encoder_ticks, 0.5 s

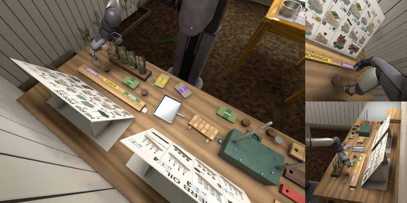R joints 130 53 49 104 73 72 -95, 549 -253 108, 0 0 -100, 82 -58 0, 50, tips 13 8 105, 20 70 105, 5 71 105, -8 34 55. Torso joints 659. Base. Camera 863 277 652, -40 -28 -87, -58 82 0
3526,2653,2602,3228,2876,2864,972,50,13,8,105,20,70,105,5,71,105,-8,34,55,659,0,0,2048

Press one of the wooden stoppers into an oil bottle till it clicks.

3443,2649,2580,3237,2792,2807,1047,50,13,8,104,20,70,105,5,71,105,-8,34,55,659,0,0,2048
